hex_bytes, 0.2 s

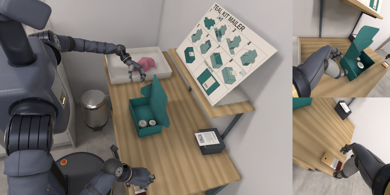R 43 852 281, 4 99 -13, 96 0 28, 77, tips 15 1 124, 24 93 125, 6 93 125, -10 41 66, -21 39 60. L 8 766 859, 6 57 -82, -100 0 -8, 45, tips 15 -17 125, 21 -77 125, 4 -77 126, -12 -78 121, -28 -79 109. Base. Camera 920, 6 73 68, 100 -9 0

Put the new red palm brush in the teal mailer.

8428089248118048764C67FF8467FF8007C18008017B6800800800800800800800800800800800800800861800800800800800800800800800800800800800800800800800800
